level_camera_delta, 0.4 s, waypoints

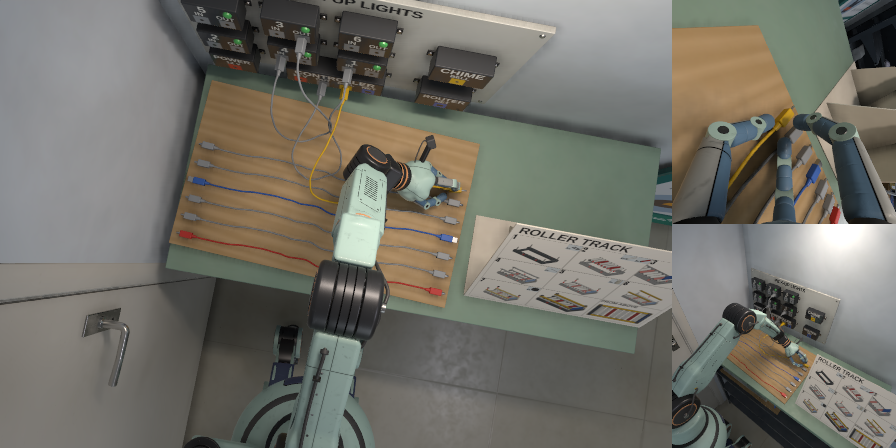R 279 1118 173, 78 62 -5, 24 -38 -89, 26, tips 0 -21 147, 18 10 147, -18 11 147. Base. Camera 2015, 2 100 8, 100 -2 0

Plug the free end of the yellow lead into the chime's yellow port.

R500509495500500500501i500500500m500500500 B500500500
